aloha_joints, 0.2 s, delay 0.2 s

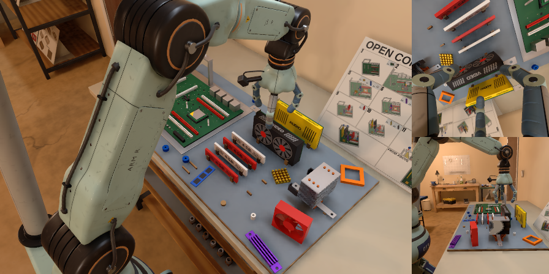R joints -8 19 85 -1 65 -25, 505 69 149, 0 1 -100, 84 54 1, 83, tips 0 -51 147, 42 24 147, -42 24 147. Torso joints 208. Base. Camera -29 -344 726, 42 56 -71, 78 -63 -4
[-0.132, 0.334, 1.490, -0.014, 1.139, -0.438, 0.58, 0.000, -0.051, 0.147, 0.042, 0.024, 0.147, -0.042, 0.024, 0.147, 0.208, 0.000, 0.000, 0.000]

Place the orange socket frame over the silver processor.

[0.060, 0.445, 1.338, 0.016, 1.177, -1.263, 0.41, 0.000, -0.043, 0.146, 0.034, 0.019, 0.145, -0.034, 0.019, 0.146, 0.208, 0.000, 0.000, 0.000]
